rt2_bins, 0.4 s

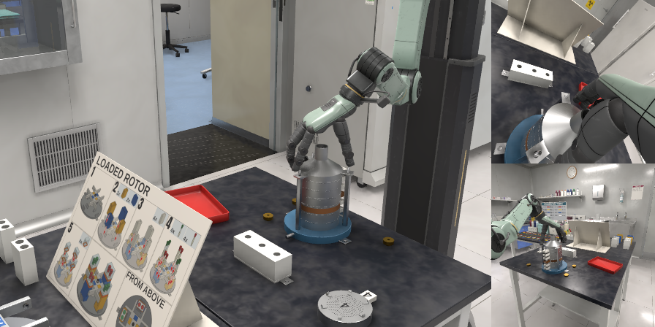R 572 35 183, -1 0 -100, 77 -64 0, 115, tips 20 -13 147, 28 125 149, 5 125 150, -17 126 146. Base. Camera 1739 798 749, -70 -61 -38, -66 76 0

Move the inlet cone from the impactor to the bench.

0 128 128 121 128 128 128 0 128 128 128 128 128 128 128 128 128 128 128 128 128 128 128
